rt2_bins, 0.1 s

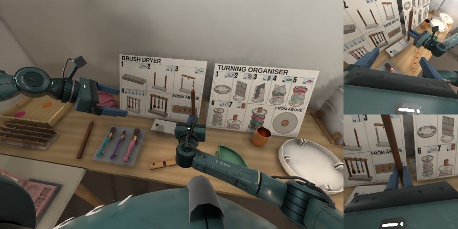R 548 -6 114, 98 -7 -20, -4 -99 15, 13. L 444 246 256, 46 -67 -58, -82 -57 1, 110. Base. Head 10 46. Camera 109 13 575, 69 12 -72, 17 -99 0

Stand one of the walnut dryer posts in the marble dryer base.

0 128 128 126 128 128 128 255 128 128 128 128 128 128 0 128 128 128 128 128
